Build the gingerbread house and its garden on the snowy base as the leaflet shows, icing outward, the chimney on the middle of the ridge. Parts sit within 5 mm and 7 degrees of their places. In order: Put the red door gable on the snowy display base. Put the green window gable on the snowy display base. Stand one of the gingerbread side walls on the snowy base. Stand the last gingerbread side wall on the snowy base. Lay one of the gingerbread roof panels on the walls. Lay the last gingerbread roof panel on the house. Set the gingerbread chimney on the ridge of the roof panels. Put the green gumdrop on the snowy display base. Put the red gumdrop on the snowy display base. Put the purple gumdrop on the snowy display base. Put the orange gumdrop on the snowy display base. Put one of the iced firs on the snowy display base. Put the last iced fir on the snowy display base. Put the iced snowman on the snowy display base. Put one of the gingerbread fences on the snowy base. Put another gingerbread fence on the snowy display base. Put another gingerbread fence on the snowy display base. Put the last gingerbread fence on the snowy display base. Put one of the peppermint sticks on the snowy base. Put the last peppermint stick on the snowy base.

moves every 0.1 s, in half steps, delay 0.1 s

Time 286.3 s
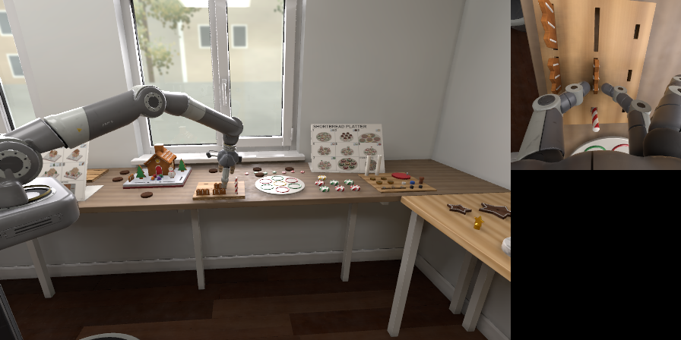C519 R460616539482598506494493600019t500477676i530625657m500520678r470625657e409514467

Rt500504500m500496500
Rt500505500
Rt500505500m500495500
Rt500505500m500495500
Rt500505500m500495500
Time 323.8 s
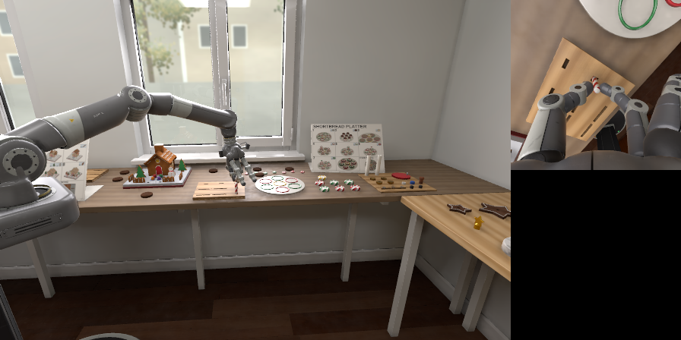C519 R474610540511599499556493418009t500484676i530621660m500515678r470623658e391517481

Ri500492506r500492506
Rt500508497i500495503r500492506
Ri500498501r500492506
Rr500492505
Ri500503498r500492505
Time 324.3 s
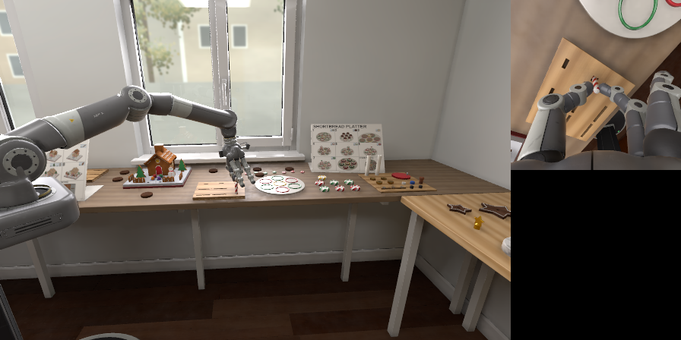C519 R474610540511599499556493418007t500484676i530604672m500515677r470611668e391517481

R500498500r500492505
R500492500r500492505
R499480498r500493504
R494462500
R486444502501502502500
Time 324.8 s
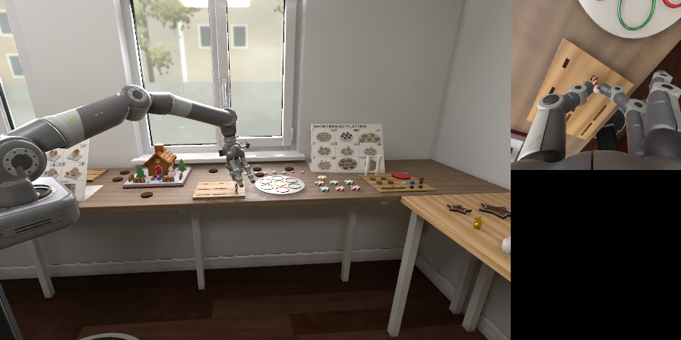C519 R473607540511599499556493418007t500484676i530605672m500515677r470599675e390514481

R467434504501508504500
R447432506500512506500
R428438508500512506500
R413448511501514507500
R404460511501514507500e430454501
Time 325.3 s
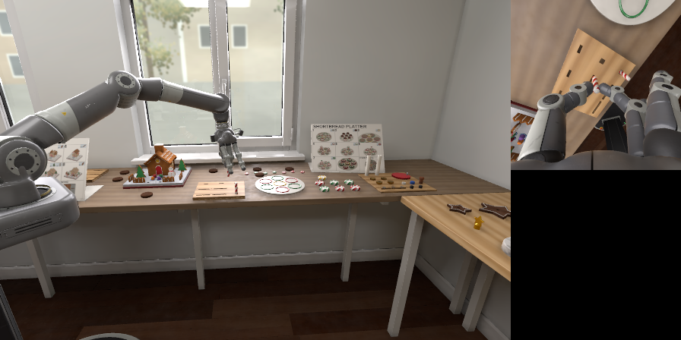C519 R462591541508600500550496414007t500484676i530605672m500515677r470598675e382503480

R400470512501514507500
R397478511501514507500
R397482511501512507500
R395488513501512507500
R395494513501512507500
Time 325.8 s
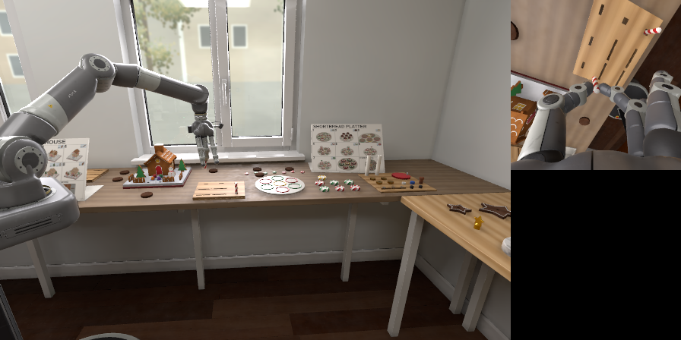C519 R431582545501600502537501407007t500484676i530605672m500515677r470598675e359488478

R394498511501512507500
R394500511501512507500
R395504513501510504500
R395510513502510506500
R397514511502512506500
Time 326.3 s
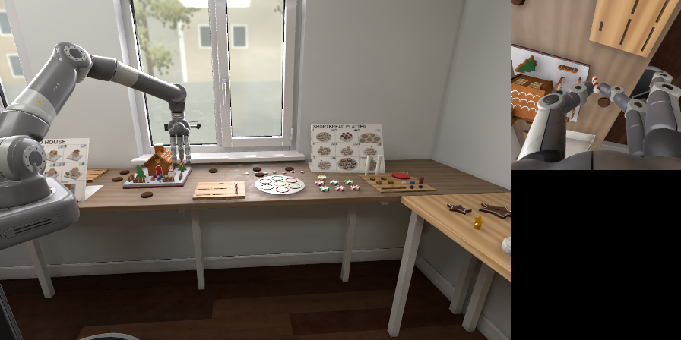C519 R401583548496600504527505404007t500484676i530605672m500515677r470598675e342482474

R400520512502512506500
R400526512502512506500
R401532510504514507500
R408542510504514507500e451508497
R418548509505514506500
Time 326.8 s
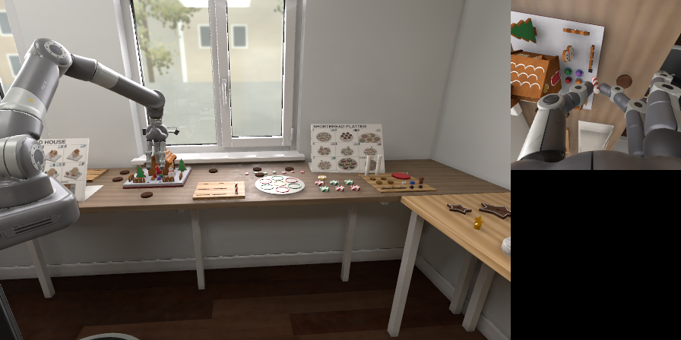C519 R373590551491599508513509401007t500484676i530605672m500515677r470598675e327481471

R436552508504512505500
R459550504503508503500
R480540501
R493524501501502502500
R499510498
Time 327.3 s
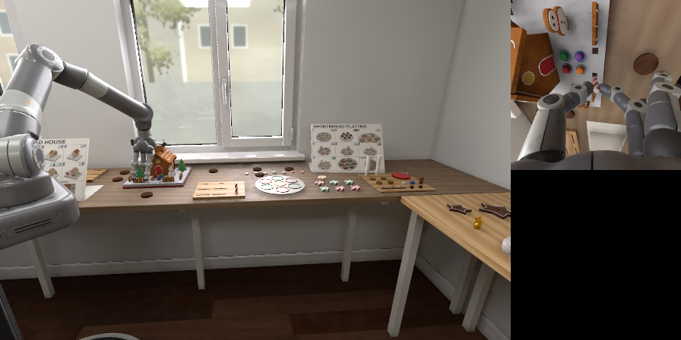C519 R360603553489599511505512401007t500484676i530605672m500515677r470598675e322485473

R502502499
hold
hold
R501502502500496500500
R501506504501492502500
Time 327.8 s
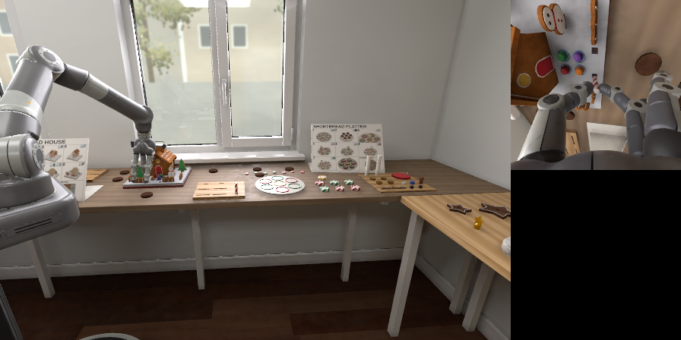C519 R360604553489599511506512401007t500484676i530605672m500515677r470598675e322485473

R501508504501494502500
R501510502501496502500
R499508498
hold
R503500497
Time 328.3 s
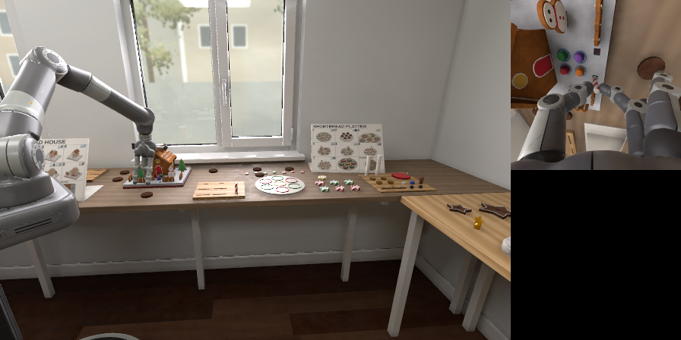C519 R360606553487598512509513401007t500484676i530605672m500515677r470598675e324486474

R505500496
hold
R502500499
R500502500499500498500
R497502503496500495500
